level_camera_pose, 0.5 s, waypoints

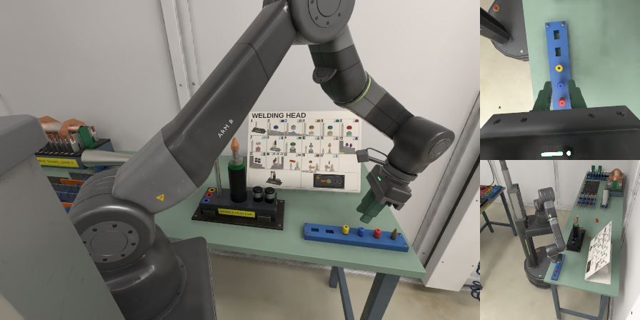R 303 408 443, -33 94 7, 22 0 98, 28. Base. Camera 504, -3 46 89, 100 6 0
R576602361467594507522500598028 B500500500

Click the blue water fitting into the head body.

R577606360468594507522500598028
